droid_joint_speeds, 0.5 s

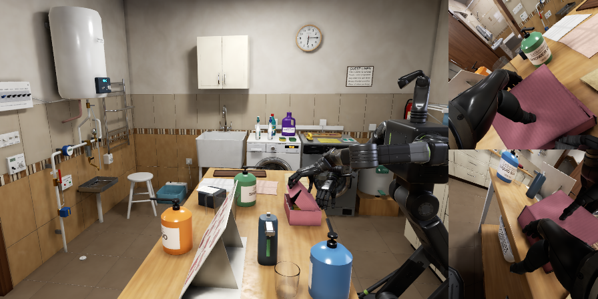R joints 20 40 -49 122 43 -48 9, 346 -35 900, 5 29 -96, 62 74 25, 83, tips 15 -2 124, 21 96 125, 4 96 125, -13 96 122, -28 97 106. L joints 91 19 -106 107 34 -74 99, 497 -16 1006, 22 -5 -97, -97 9 -22, 79, tips 15 0 125, 21 -94 125, 4 -93 126, -13 -94 121, -28 -94 107. Torso joints 376. Base. Camera 742 1427 1537, 9 -97 -23, -100 -9 -1

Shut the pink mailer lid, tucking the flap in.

[0.00, 0.00, 0.00, 0.01, 0.00, -0.01, 0.00, 0.13, 0.000, 0.000, 0.000, 0.000, 0.000, 0.000, 0.000, 0.000, 0.000, 0.000, 0.000, 0.000, 0.000, 0.000, 0.000, -0.03, -0.06, 0.07, -0.36, 0.54, 0.18, -0.40, 0.34, 0.000, -0.011, 0.002, 0.000, 0.002, 0.000, 0.002, 0.000, -0.002, 0.000, 0.014, 0.000, 0.000, 0.010, 0.004, -0.002, 0.000, 0.000, 0.000]
